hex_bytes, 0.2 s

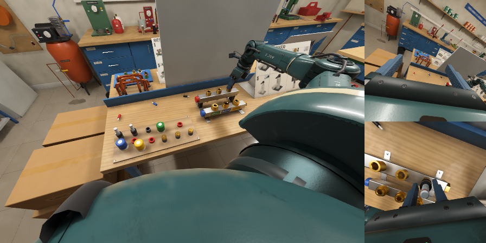R 283 402 621, -17 98 14, 65 0 76, 36. L -375 9 119, -16 23 96, 94 -25 22, 110. Base. Head -35 50. Camera 519, 0 76 65, 100 0 0

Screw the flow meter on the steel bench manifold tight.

8017FD81280A631807AB4800800800800800800000800800800800800
